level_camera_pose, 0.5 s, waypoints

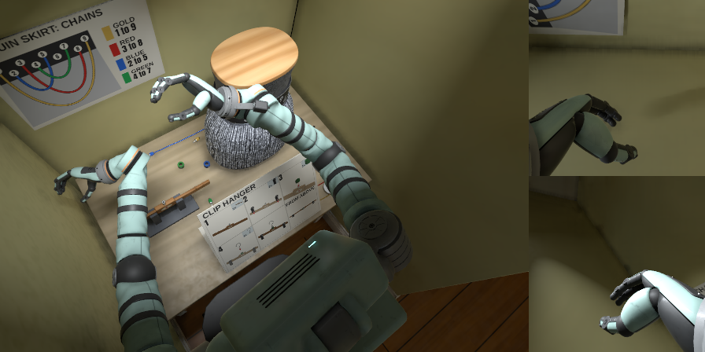R -129 496 350, -63 -17 -75, -61 -48 63, 29, tips 13 19 104, 18 60 105, 4 60 105. L -445 891 327, -50 66 -57, 87 39 -31, 44, tips 12 -11 105, 17 -67 106, 3 -67 105. Base. Camera 1890, 8 91 41, 100 -9 0
R468624338437483425439452563029t500500500i500500500m500500500 L389723332450566443587539469044t500500500i500500500m500500500 B500500500

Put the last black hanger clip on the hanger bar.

R470624338437482425439451563029 L390722332450565443586540469044i500501500
